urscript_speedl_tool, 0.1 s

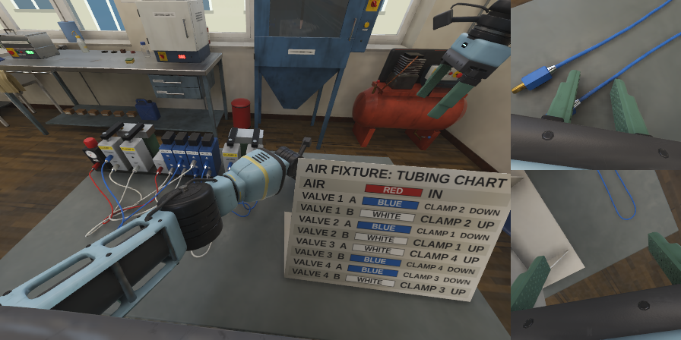R 408 180 419, -16 98 7, 39 0 92, 110. L 212 494 501, 57 68 47, 64 0 -77, 36. Base. Head 5 44. Camera 1370, 0 69 72, 100 0 0

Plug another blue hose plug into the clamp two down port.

speedl(in_tool([0.000, 0.000, 0.000, 0.00, 0.00, 0.00]), a=5) # right
rq_move(0) # right
speedl(in_tool([0.000, 0.000, 0.000, 0.00, 0.00, 0.00]), a=5) # left
rq_move(172) # left
set_base([0.000, 0.000, 0.00])
set_head([0.00, 0.00])
